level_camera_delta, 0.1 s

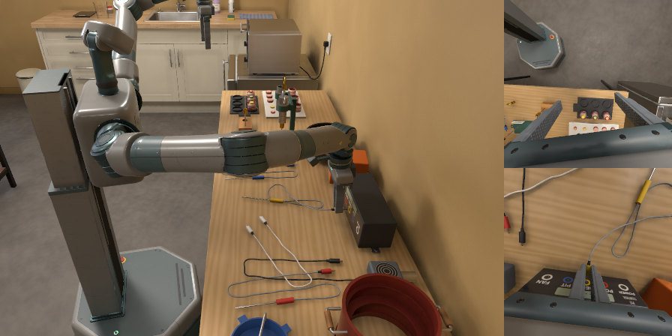R 283 759 937, 10 99 1, -3 0 100, 11. L -211 472 1795, 0 100 0, -23 0 97, 128. Base. Camera 814, 1 55 84, 100 -1 0

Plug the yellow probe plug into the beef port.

R509500501500500500489 L500500500500500500500 B500500500
